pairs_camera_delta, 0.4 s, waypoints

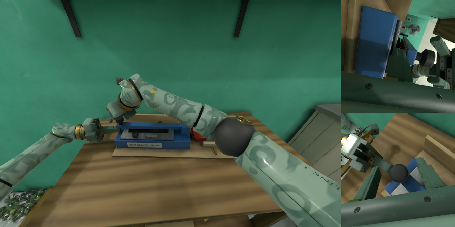R -222 10 487, -57 38 73, 60 -41 69, 65. L -242 72 522, 97 -5 23, 9 -84 -54, 0. Base. Head 1 34. Camera 434, 0 -83 -56

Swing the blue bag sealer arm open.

R: position x=+0 y=+0 z=+0 | L: position x=+7 y=+0 z=+2 rotation rx=+0.1 ry=-0.1 rz=+0.1 grip=+1 | base forward=+0 left=+0 turn_left=+0.0
